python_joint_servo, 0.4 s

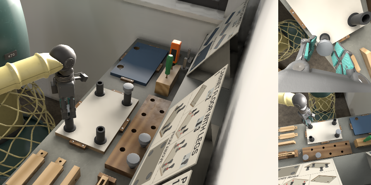R joints 99 37 89 118 98 90 -155, 612 -39 124, 0 0 -100, 82 -57 0, 57. Torso joints 548. Camera 1275 -552 894, -43 64 -63, 79 61 9
arm.servo_j([1.730, 0.650, 1.554, 2.063, 1.719, 1.578, -2.697])
arm.gripper.move(0.057)
torso.move(0.548)

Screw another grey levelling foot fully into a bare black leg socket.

arm.servo_j([1.732, 0.650, 1.551, 2.063, 1.719, 1.576, -2.696])
arm.gripper.move(0.017)
